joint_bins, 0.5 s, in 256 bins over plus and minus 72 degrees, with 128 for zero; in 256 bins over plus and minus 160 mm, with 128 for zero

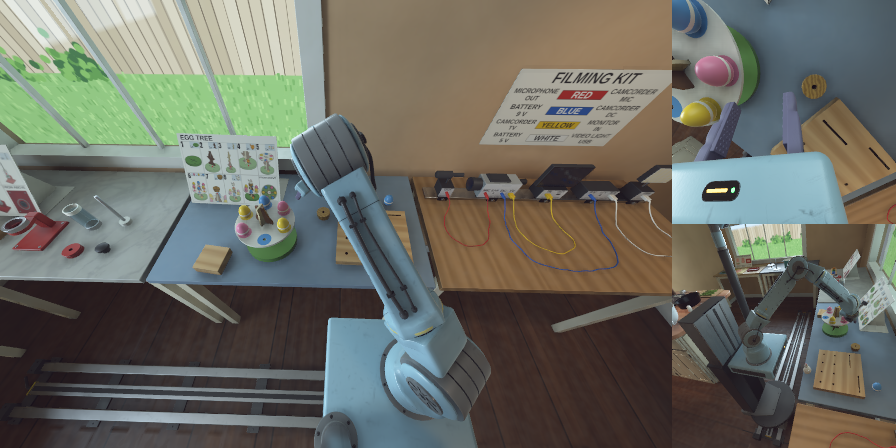R joints -44 46 -31 95 59 43 85, 613 307 205, 27 40 -88, 82 -58 0, 52. Torso joints 577. Base. Head 2 53. Camera 14 187 777, 61 2 -80, 4 -100 0

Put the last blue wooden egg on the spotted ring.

140 129 124 139 155 112 126 186 128 128 128 128 128 128
